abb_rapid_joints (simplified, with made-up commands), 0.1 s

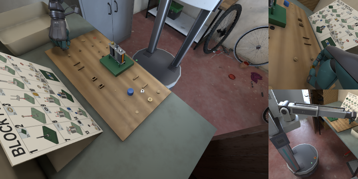R joints 31 77 278 39 -67 -83, 760 -301 832, 2 1 -100, 78 62 2, 0, tips 18 36 104, 19 59 104, 7 34 80, -8 30 72, -17 32 65. Torso joints 704. Base. Camera 1009 247 1325, -46 -21 -86, -57 81 11
MoveAbsJ [31.4,76.7,278.0,39.0,-67.2,-82.6], v10, fine, tool0;
g_MoveTo 0.0;
Set_thumb [18.0,35.8,103.8];
Set_index [18.7,59.2,104.0];
Set_middle [6.6,34.4,80.3];
Set_ring [-8.1,29.9,72.4];
Set_little [-17.5,31.6,64.8];
Set_torso [704.3];
Set_base [0.0,0.0,0.0];

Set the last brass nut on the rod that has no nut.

MoveAbsJ [30.3,77.7,260.5,38.6,-67.4,-81.1], v800, fine, tool0;
Set_thumb [18.1,37.0,103.4];
Set_index [18.8,57.1,102.8];
Set_middle [6.5,34.3,80.4];
Set_ring [-8.3,29.9,72.1];
Set_little [-16.8,31.8,65.3];
Set_base [0.1,0.1,0.0];
